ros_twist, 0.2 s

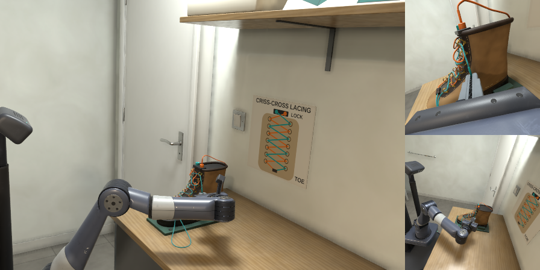R 579 -71 120, 29 94 -18, 96 -29 6, 3. Base. Camera -205 -1167 642, 56 80 -21, 83 -56 6

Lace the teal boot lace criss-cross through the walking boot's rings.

twist: {linear: {x: 0.004, y: -0.014, z: -0.060}, angular: {x: -0.05, y: -0.03, z: -0.15}}
gripper: {position: 0.000}
cmd_vel: {linear: {x: 0.000, y: 0.000}, angular: {z: 0.00}}
